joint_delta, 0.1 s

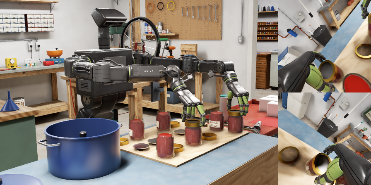R joints 90 17 -93 71 58 -69 66, 647 -60 992, 0 0 -100, 100 -9 0, 85, tips 15 -3 125, 24 97 125, 6 97 126, -10 40 63, -22 40 57. L joints 83 31 -78 54 80 -56 1, 693 222 992, 0 -1 -100, -93 37 0, 86, tips 15 4 124, 23 -97 125, 6 -97 125, -10 -41 63, -22 -40 56. Torso joints 445. Base. Camera 1518 -1282 1383, -69 71 -17, 72 69 -3

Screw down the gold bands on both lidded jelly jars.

R489548521502599622221499t500500500i500501500m500500500r500500501l500500502 L509506475540431497649499t500500500i500500500m500500500r500500502l501500502 T498 B500500500
